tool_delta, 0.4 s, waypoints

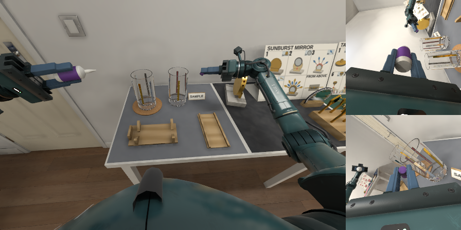R 138 246 519, -95 18 26, 31 62 72, 16. L -262 147 297, 91 0 41, -14 94 31, 31. Base. Head -8 45. Camera 463, 0 71 71, 100 0 0

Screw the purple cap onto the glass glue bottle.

R518422532511522536484 L500499600500500500490 B500500500 E500500
